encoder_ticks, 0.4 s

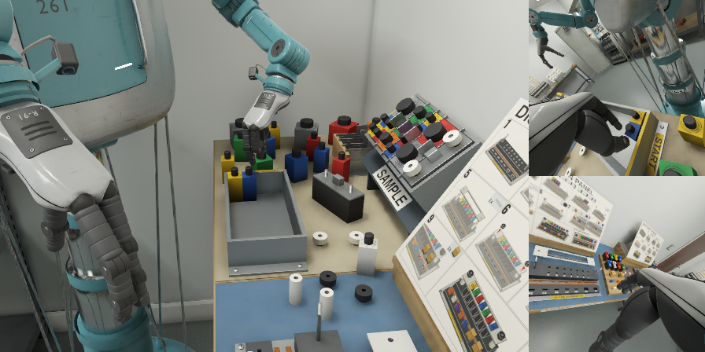R joints 31 26 -17 109 23 -93 23, 507 -254 272, 0 0 -100, 100 0 0, 96, tips 15 -12 123, 21 106 124, 4 106 125. L joints -22 55 -8 117 80 -58 -63, 235 271 102, -4 -3 -100, -22 97 -2, 6, tips 15 -32 124, 15 -63 125, 7 -44 65. Torso joints 503. Base. Camera 814 -390 512, -57 68 -46, 77 64 -1
2398,2348,1859,3290,2305,989,2308,96,15,-12,123,21,106,124,4,106,125,1800,2678,1952,3379,2964,1385,1332,6,15,-32,124,15,-63,125,7,-44,65,503,0,0,2048

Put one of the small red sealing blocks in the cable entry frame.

2398,2348,1859,3290,2305,989,2308,96,15,-12,123,21,106,124,4,106,125,1943,2704,1958,3154,3116,1243,1090,7,15,-30,124,16,-64,125,6,-42,71,503,0,0,2048
